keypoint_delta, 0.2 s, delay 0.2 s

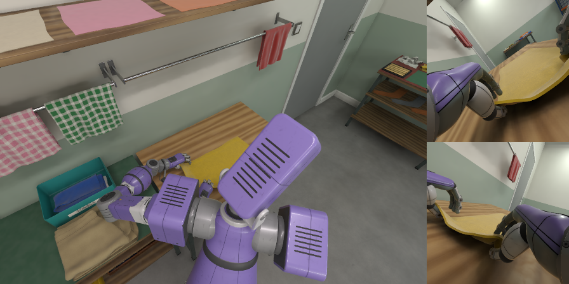R -37 1020 562, -6 80 59, 48 -50 72, 26, tips 15 28 124, 21 70 125, 4 68 125, -12 66 121. L -137 1018 706, 40 87 30, -70 50 -52, 25, tips 15 -27 124, 21 -67 125, 4 -67 125, -13 -67 122. Base. Camera 1052, 2 75 66, 100 -2 0

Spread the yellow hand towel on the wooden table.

R481481487498503496502498503t501496500i500498500m500503501r500504500 L482482487496503497504498502t500502500i500497500m500497500r500497500 B500500500
